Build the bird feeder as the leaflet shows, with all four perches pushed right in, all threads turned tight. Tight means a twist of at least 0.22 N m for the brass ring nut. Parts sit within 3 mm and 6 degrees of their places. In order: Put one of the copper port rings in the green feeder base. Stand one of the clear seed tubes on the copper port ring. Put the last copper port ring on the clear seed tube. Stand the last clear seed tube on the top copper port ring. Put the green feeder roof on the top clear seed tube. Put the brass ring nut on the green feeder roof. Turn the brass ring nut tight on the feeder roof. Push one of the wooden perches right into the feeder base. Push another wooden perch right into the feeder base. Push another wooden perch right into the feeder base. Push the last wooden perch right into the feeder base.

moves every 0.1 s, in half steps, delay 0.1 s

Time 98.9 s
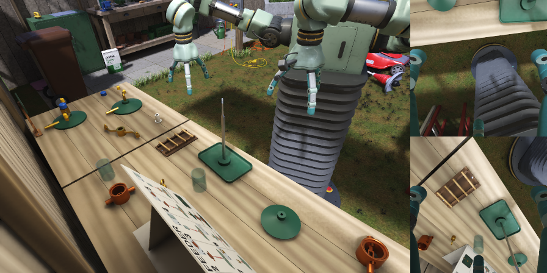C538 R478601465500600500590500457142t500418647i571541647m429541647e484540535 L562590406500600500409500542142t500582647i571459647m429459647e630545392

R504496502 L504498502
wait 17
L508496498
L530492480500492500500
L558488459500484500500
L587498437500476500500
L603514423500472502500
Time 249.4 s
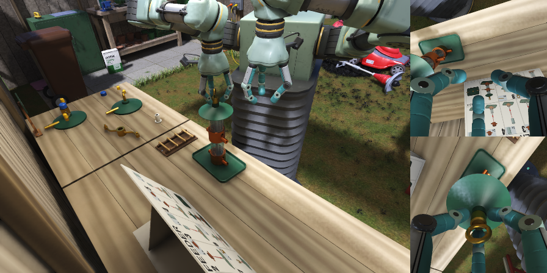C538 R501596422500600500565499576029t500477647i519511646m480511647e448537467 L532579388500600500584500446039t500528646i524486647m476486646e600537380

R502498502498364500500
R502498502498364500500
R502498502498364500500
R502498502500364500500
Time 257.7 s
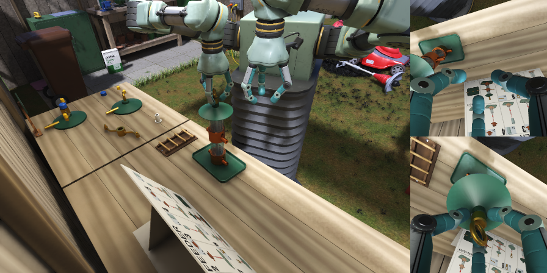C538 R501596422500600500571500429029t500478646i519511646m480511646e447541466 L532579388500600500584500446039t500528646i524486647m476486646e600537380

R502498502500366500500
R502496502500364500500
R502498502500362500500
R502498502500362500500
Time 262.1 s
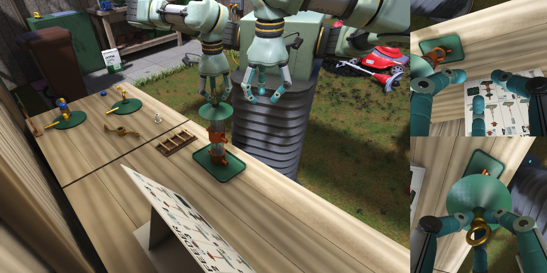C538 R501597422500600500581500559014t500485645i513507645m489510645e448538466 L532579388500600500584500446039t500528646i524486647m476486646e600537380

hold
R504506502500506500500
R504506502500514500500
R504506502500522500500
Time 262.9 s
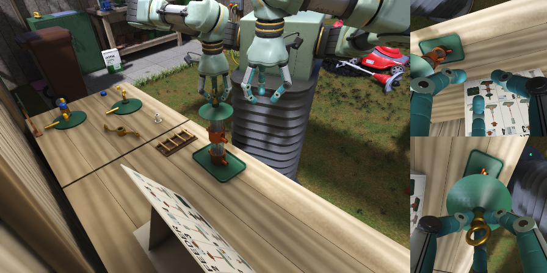C538 R501597422500600499588501547014t500485646i513508645m489509645e448539466 L532579388500600500584500446039t500528646i524486647m476486646e600537380

R502506502502528498500
R504506502502528500500
R504506502500528500500i463484470m529473471
R504506502500528500500
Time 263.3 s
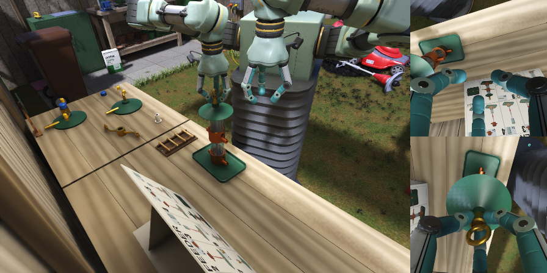C538 R501597422500600500594500533014t500485645i513508645m489510645e447539466 L532579388500600500584500446039t500528646i524486647m476486646e600537380

R502506502500528500500
R502506502500528500500
R504506502500528500500
R504506502500528500500
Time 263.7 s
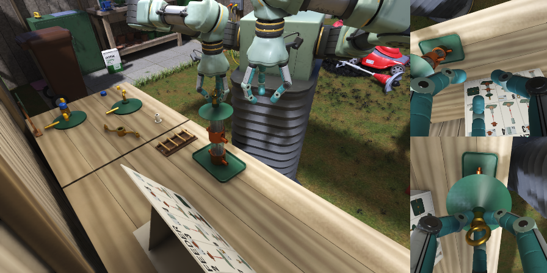C538 R501597422500600500598500518014t500485646i512508645m488509645e447540466 L532579388500600500584500446039t500528646i524486647m476486646e600537380

R502506502500528500500
R502506502500528500500
R502506502502528500500
R502506502502528500500t500530479i464485471m529472471
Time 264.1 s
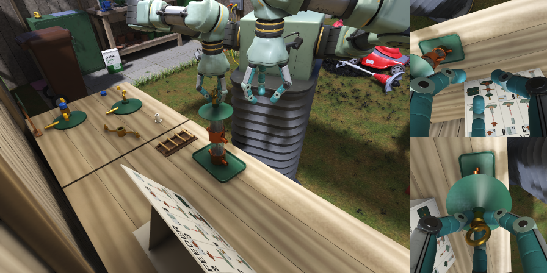C538 R502597422500600499600500503014t500485646i512508645m488509645e447540466 L532579388500600500584500446039t500528646i524486647m476486646e600537380

R502506502500528500500
R502506502500530500500
R502506502500530500500
R502506502500530500500
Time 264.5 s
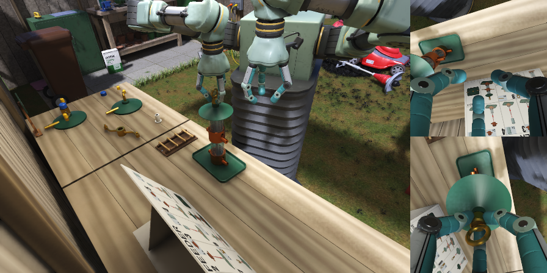C538 R502597422500600499599500487014t500485645i512508645m488509645e447541466 L532579388500600500584500446039t500528646i524486647m476486646e600537380

R502506502500528500500
R502506502500528500500
R502506502502528498500
R502506502502530498500
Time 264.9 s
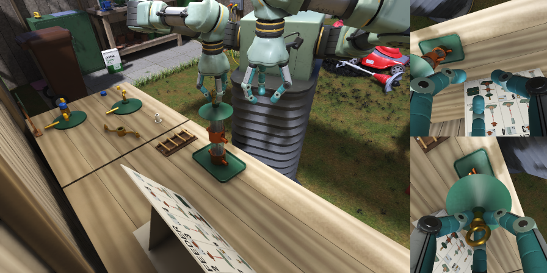C538 R502597422500600499596500472014t500485645i512508645m488509645e447541465 L532579388500600500584500446039t500528646i524486647m476486646e600537380

R502506502500530500500t500531479i464486472m528471471
R502508502500530500500
R502506502500530500500
R502506502502524500500
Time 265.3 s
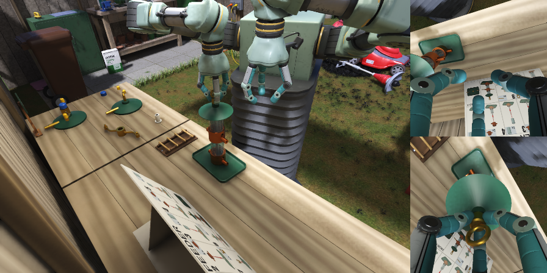C538 R502597422500600499590500457014t500485645i512507645m488509645e447542465 L532579388500600500584500446039t500528646i524486647m476486646e600537380

R502506502502516500500
hold
Ri464487473
R502506502500504500500
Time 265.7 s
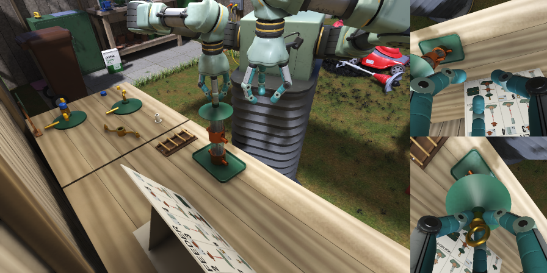C538 R502597422500600500586500449014t500484645i512507645m488510645e447542465 L532579388500600500584500446039t500528646i524486647m476486646e600537380

hold
hold
Rm528469470
Rt500530479i488479487m524477475
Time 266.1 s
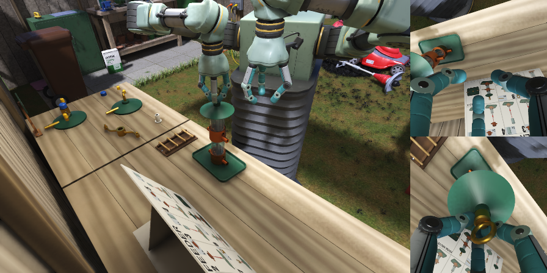C538 R502598422500600500585500448003t500492642i491510635m493498640e447543465 L532579388500600500584500446039t500528646i524486647m476486646e600537380

Rt500523485i491479486m528492479
R502496504t500520487i491484488m524491482
R502496506t500507495i502491498m511498494
R502494506t500491502i518501508m492508504
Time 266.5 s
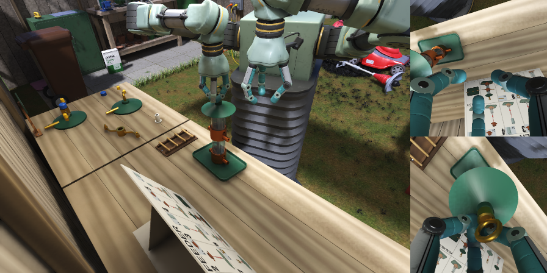C538 R502598421500600500585500447005t500491643i490509636m492496640e446543465 L532579388500600500584500446039t500528646i524486647m476486646e600537380

Rt500478503i533510511m478516506
Rt500473503i540514510m472520506
Rt500476501i541515504m479518503
Rt500487500i525505501
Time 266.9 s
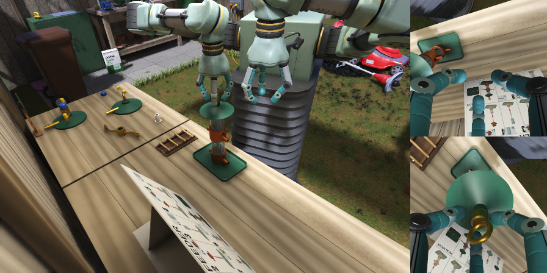C538 R502598422500600500585500447048t500467647i523520647m471512646e447543465 L532579388500600500584500446039t500528646i524486647m476486646e600537380

Rt500495500i509498500
Ri499496500
R502498500
Ri497499500
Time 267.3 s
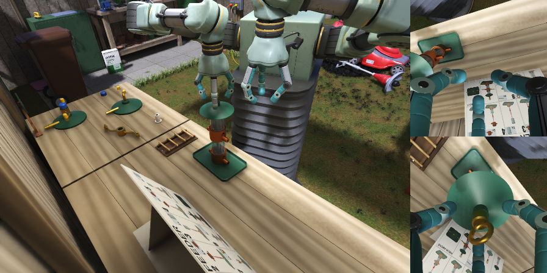C538 R502598422500600500585500447068t500458647i538522647m464520647e446543465 L532579388500600500584500446039t500528646i524486647m476486646e600537380

hold
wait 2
R504458504 L502462502
R506420504 L502434502
R504390490 L502430504
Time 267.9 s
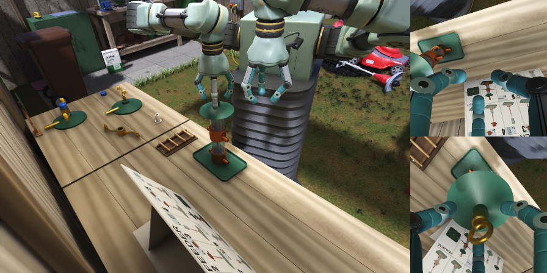C538 R502597422500600500585500447067t500458647i536521647m464520647e447542465 L532578388500600500584500446039t500528646i524486647m476486646e600536380

R498394470 L504454504
R487432432
R475476396500502500500 L502492500
R467512374
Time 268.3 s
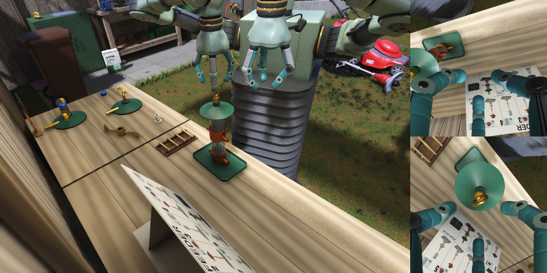C538 R501580418500600500585500447067t500458647i536521647m464520647e452532466 L532569389500600499584500446039t500528646i524486647m476486646e600530383

R465530366500504502500
R465532368
R467532372
R469520386498502502500
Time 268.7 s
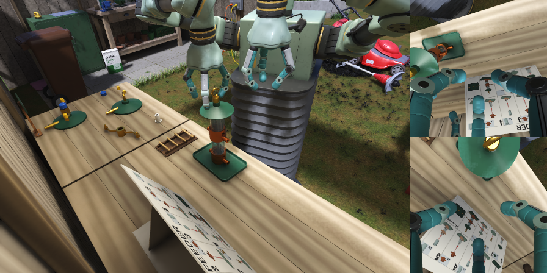C538 R495583395500600501584500446067t500458647i536521647m464520647e460533455 L532569388500600500584500446039t500528646i524486647m476486646e600530384

R475512404
R485502438
R492500470
hold
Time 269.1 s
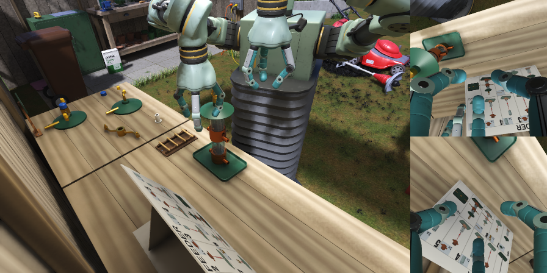C538 R491586378500600501584501445067t500458647i536521647m464520647e470536445 L532569388500600500584500446039t500528646i524486647m476486646e600530384

hold
R500498504498500500500
hold
hold
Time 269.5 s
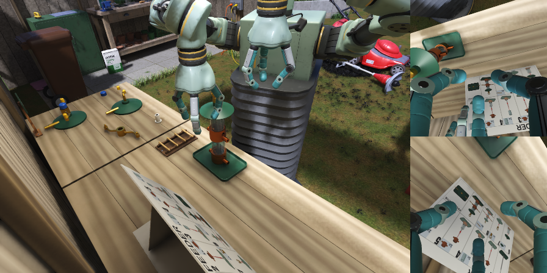C538 R490586376500600500584500445067t500458647i536521647m464520647e471536444 L532569388500600500584500446039t500528646i524486647m476486646e600530384

hold
B497495500
B492486500
B486476500
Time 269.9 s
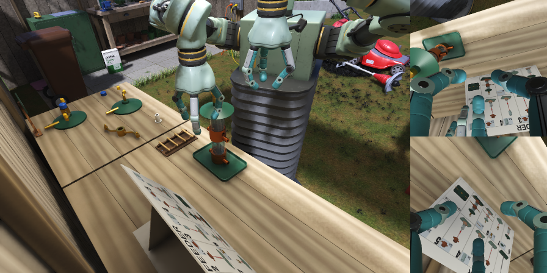C538 R490587377499600500584501445067t500458647i536521647m464520647e471536445 L532569388499600500584500446039t500528646i524486647m476486646e600530384

L492494516 B481466500
B476458499
B472451499
B469446499
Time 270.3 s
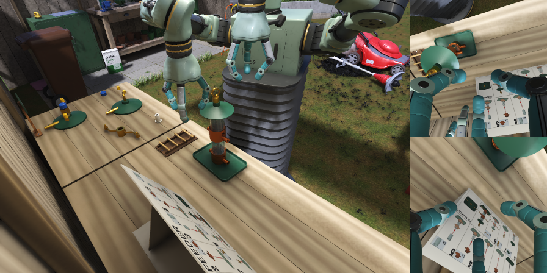C538 R480586392500600500584500445067t500458647i536521647m464520647e461536458 L522569404500600500584500445039t500528646i524486647m476486646e591530397

B467442500
B467441500
B467442499
B468444499
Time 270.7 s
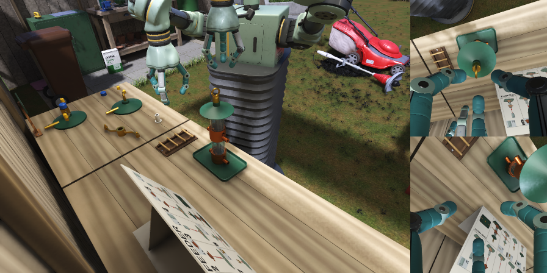C538 R465586416500600500584500445067t500458647i536521647m464520647e447536481 L507569428500600500584500445039t500528646i524486647m476486646e576530420

B470448499
B473453499
B477460499
B482469500
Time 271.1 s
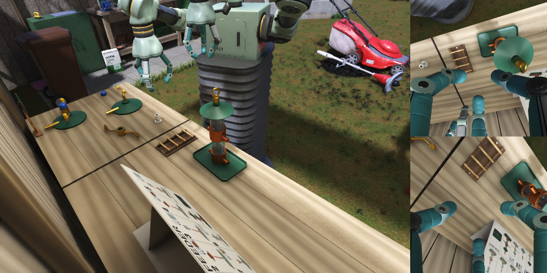C538 R451586438500600500583500445067t500458647i536521647m464520647e434537503 L493569450500600499584500445039t500528646i524486647m476486646e562530442

B488478500
B494488500
hold
hold
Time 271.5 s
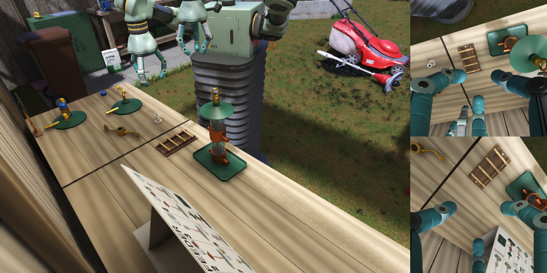C538 R446586446500600500583500445067t500458647i536521647m464520647e428537512 L488569457500600499584500445039t500528646i524486647m476486646e556530452

hold
hold
hold
hold
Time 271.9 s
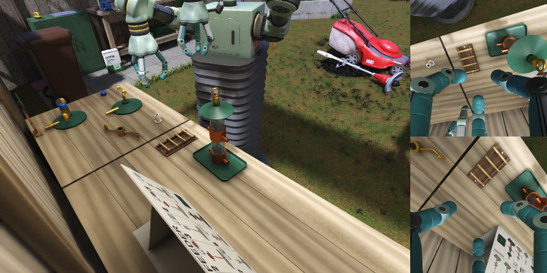C538 R447586444500600500583500445067t500458647i536521647m464520647e427536513 L489569456500600500584500445039t500528646i524486647m476486646e556530452

hold
hold
hold
hold
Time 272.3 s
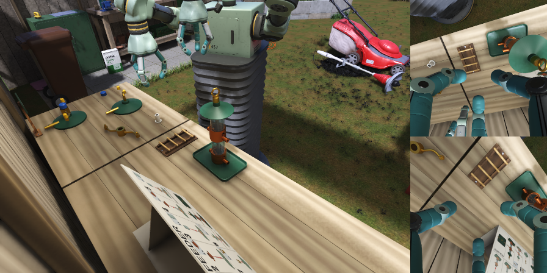C538 R446586445500600500583500445067t500458647i536521647m464520647e427536513 L488569457500600500584500445039t500528646i524486647m476486646e556530452

hold
hold
R500512506496486502500t500504500i496498500m504498500
R500528506492470504500t500512500i490494500m510494500
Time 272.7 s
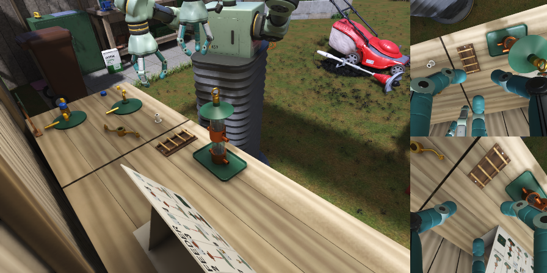C538 R446586445500600500583500445067t500458647i536521647m464520647e427536513 L488569457500600500584500445039t500528646i524486647m476486646e556530452

R500552508490458504500t500512500i490494500m510494500
R500566508490456504500t500512500i490494500m511494500
R500576508490454504500t500512500i489494500m511494500
R500578508488454504500t500512500i489494500m511494500
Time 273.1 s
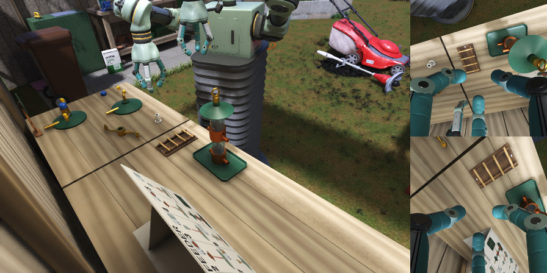C538 R446595446498600494594500465039t500473647i524514647m476514647e422540514 L488569457500600500584500445039t500528646i524486647m476486646e556530452

R502580506488454502500t500505498i494497498m505497498
R500580506488456502500t500514493i482489490m518490490
R500580506488456500500t500503499i496497498m504498498
R500580506488454500500t500511496i487492494m513493494
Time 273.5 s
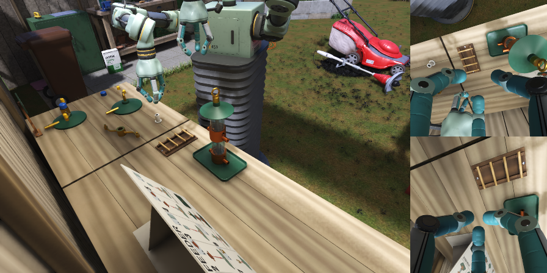C538 R446609446499599487600500491007t500487643i509506642m490506642e415549516 L488569457500600500584500445039t500528646i524486647m476486646e556530452

R500580506488454500500t500516491i482489487m519489487
R500580506486454500500t500497502i503502503m497502503
R500578506488456498500t500491505i509506506m491505506
R500578506488456496500
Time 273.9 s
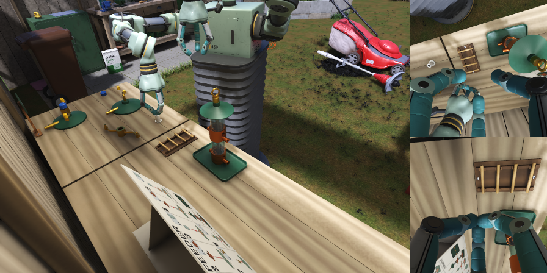C538 R446623446503598480598500518002t500489643i507504643m493504642e410559519 L488569457500600500584500445039t500528646i524486647m476486646e556530452

R500578506488454496500t500496502m495503503
R498580506488454496500
R498580504488454494500
R500580504490456494500
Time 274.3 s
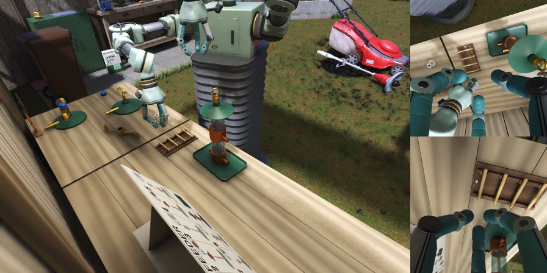C538 R446637447512596476590500544017t500483647i514508647m486508647e405569522 L488569457500600500584500445039t500528646i524486647m476486646e556530452

R500576504490458494500
R500570504490460494500
R500546502492472496500
R500524502
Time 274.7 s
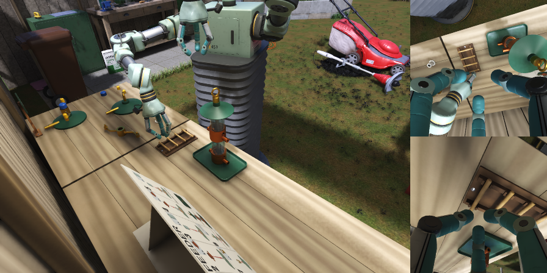C538 R446650447522594475576500564017t500483647i514508647m486508647e403580524 L488569457500600500584500445039t500528646i524486647m476486646e556530452

hold
hold
hold
R502522500
R502544498502500500500
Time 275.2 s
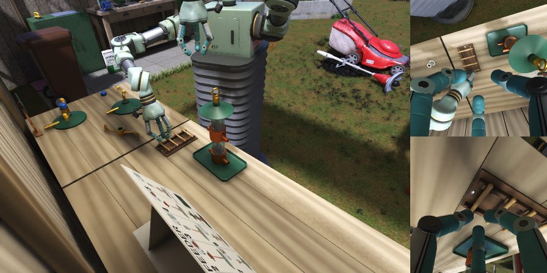C538 R446652447523594474574500567017t500483647i514508647m486508647e403583525 L488569457500600500584500445039t500528646i524486647m476486646e556530452

R502556498
R502546498
R502528502
R502512502
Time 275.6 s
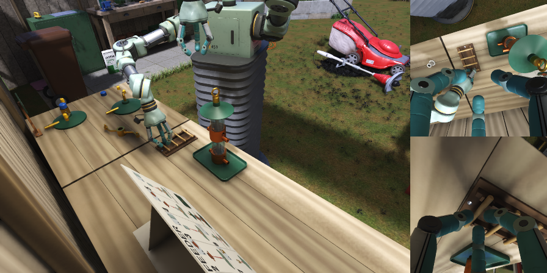C538 R446660446523594475574499567017t500483647i514508647m486508647e405587524 L488569457500600500584500445039t500528646i524486647m476486646e556530452

hold
Rt500504500i498498501m504498500
Rt500505500i497498501m505498500
Rt500505500i497498501m505497500
